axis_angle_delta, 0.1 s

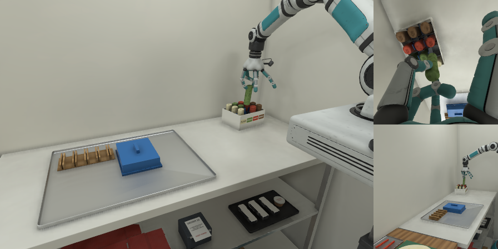R 713 -112 1094, 4 0 -100, -44 90 -1, 95, tips 0 -25 146, 111 -36 130, 69 95 129, -15 20 146, 20 6 93. Base. Camera -224 679 1375, 84 -38 -39, -41 -91 0

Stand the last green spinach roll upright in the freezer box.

position: 0.0 -0.1 -0.4; rotation: -0.12 0.99 0.00 2.6; gripper: 8.1; thumb: 0.0 0.4 -0.2; index: 0.0 0.0 0.0; middle: 0.0 0.0 0.0; ring: 0.2 -0.5 -0.3; little: 0.0 0.0 0.0
